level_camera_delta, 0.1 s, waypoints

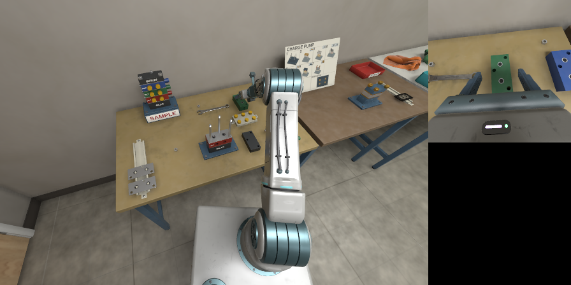R 177 645 830, -23 70 67, 95 1 32, 82. Base. Camera 734, 0 80 59, 100 0 0

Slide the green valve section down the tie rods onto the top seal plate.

R500552500500499500500
